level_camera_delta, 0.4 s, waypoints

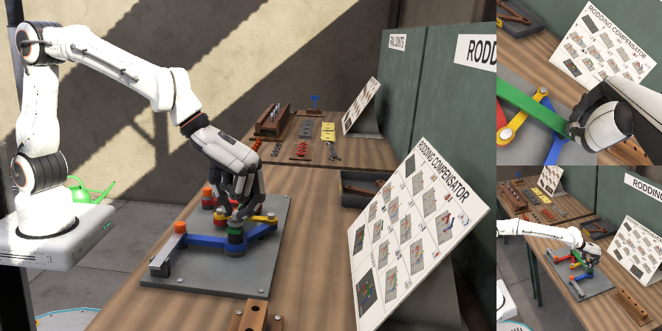R -22 369 823, 0 100 0, 98 0 -19, 8, tips 22 51 176, 34 79 178, 10 81 177, -14 61 80, -31 59 72. Base. Camera 1341, 1 31 95, 100 -2 0

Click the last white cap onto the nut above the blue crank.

R499518501500500500492t505536485i496483493m498482491r500500500l501500500 B500500500
